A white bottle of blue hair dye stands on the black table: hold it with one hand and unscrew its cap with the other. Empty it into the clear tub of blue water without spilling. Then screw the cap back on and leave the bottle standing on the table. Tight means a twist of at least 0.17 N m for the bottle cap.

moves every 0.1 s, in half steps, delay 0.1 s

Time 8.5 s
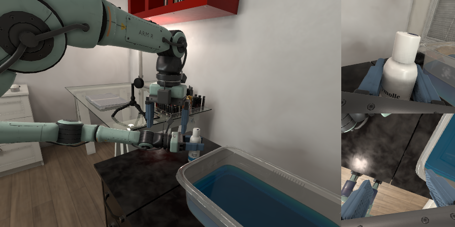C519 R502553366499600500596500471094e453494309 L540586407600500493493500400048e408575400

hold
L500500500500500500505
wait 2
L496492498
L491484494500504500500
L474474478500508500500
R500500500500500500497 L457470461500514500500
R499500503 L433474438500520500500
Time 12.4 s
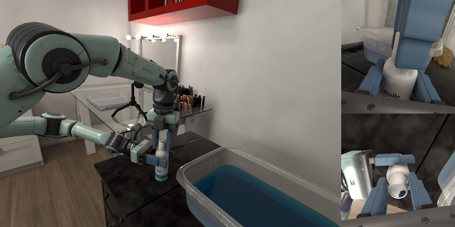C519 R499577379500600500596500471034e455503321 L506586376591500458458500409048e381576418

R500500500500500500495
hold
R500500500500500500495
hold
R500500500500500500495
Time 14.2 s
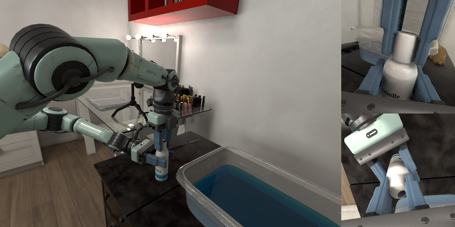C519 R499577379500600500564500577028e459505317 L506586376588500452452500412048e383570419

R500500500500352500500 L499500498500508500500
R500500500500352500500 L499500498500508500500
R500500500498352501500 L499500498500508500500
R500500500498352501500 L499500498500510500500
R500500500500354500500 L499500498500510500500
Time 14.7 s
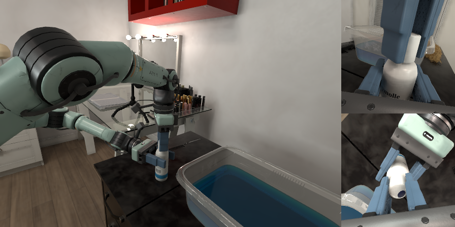C519 R499577379500600500461500592028e463507315 L506586375585500447447500415048e385566419

R499500498500354500500 L499500498500510500500
R499500498500354500500 L499500498500508500500
R499500498500352500500 L499500498500508500500
R500500500498352501500e520518490 L499500498500508500500
R500500500498352501500 L500500500500508500500
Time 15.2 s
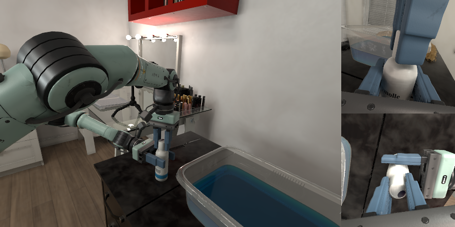C519 R499577379500600500402500519028e465509313 L505586375581500442442500419048e387563419

R500500500498352501500 L500500500500508500500
R500500500500352500500 L499500498500508500500
R499500498500352500500 L499500498500508500500
R499500498500354500500 L499500498500508500500
R500498500500354500500 L499500498500510500500
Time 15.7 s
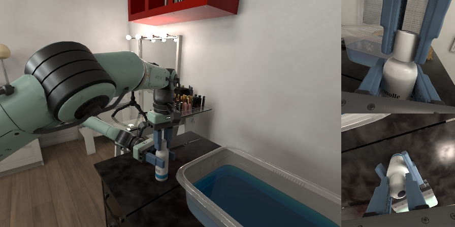C519 R499577379500600500424500435028e468511311 L505586374578500438438500422048e389561418

R500498500500354500500 L499500498500510500500
R500498500500352500500 L499500498500510500500
R500498500500352500500 L499500498500508500500
R500498500500354500500e515520493 L497500499500508500500
R500496500500362500500 L499500498500508500500
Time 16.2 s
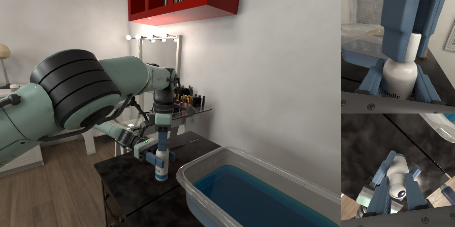C519 R499576379500600500521500402028e471514310 L505586374574500433433500426048e392560417

R500496500500374500500 L499500498
R500496500500394500500 L499500498498506501500
R500496500500418500500
R500496500500448500500
R500496500500472500500 L500502500500502500500
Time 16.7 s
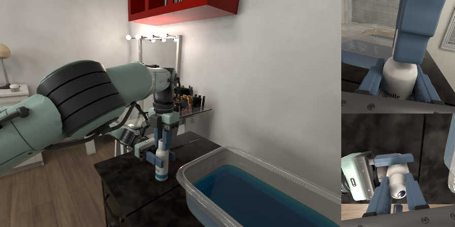C519 R499576379500600500582500443028e472517309 L505586374571500430430500429048e393559416

hold
hold
hold
hold
R500492500
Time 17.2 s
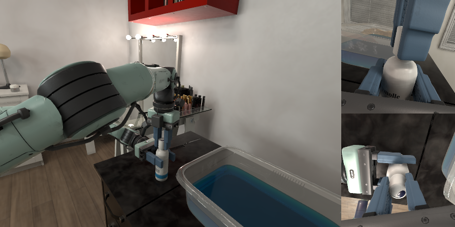C519 R499576379500600500587500450028e472517309 L505586374571500429429500429048e393559416

R500484500
R500472500
R499462498
R497458492500504500500
R496458479500508500500
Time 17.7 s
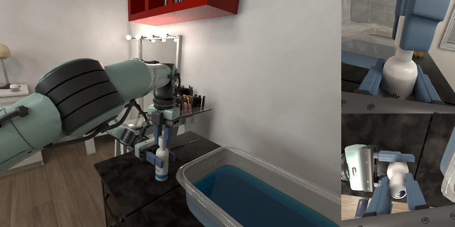C519 R499572379500600500587500450028e472516309 L505586374571500429429500429048e393559416

R493460443500514500500 L500496500
R487462409500520500500 L500494500500498500500
R482470379500526500500 L503486501500494500500
R479478362499530503500 L503476501500492500500
R476488354499530503500 L503466501500488500500
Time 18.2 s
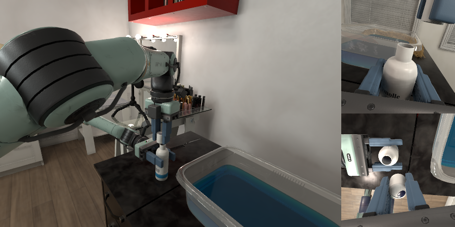C519 R497564368501600500581500442028e470506298 L505586374572500430430500428048e393559416

R475492352499530503500 L507458503500484500500e478488514
R475498352498530501500 L510450501500480500500e474488514
R475500355498530501500 L513442501500478500500e475488513
R477504366498528501500 L520434502503474498500e479490511
R480504382498524501500 L526426500507472496500
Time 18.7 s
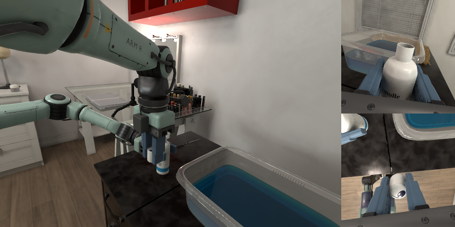C519 R493563337500600500567500425028e452487273 L507576374580500439439500420048e388556419

R486504410498520501500 L535424499512470493500
R491502437500514500500 L543426497517468489500
R495500463 L552432493525468487500
L558438491531468485500
L566446489535468485500
